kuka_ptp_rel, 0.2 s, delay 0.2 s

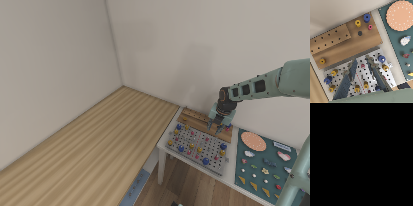R joints -9 28 15 108 -19 38 38, 513 163 83, 17 -2 -98, -3 -100 1, 34. Torso joints 309. Base. Camera -13 185 646, 60 45 -66, 60 -80 0

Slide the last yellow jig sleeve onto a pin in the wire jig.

PTP_REL {A1 -2.08, A2 3.77, A3 -2.83, A4 -5.35, A5 -3.61, A6 -0.03, A7 8.45}
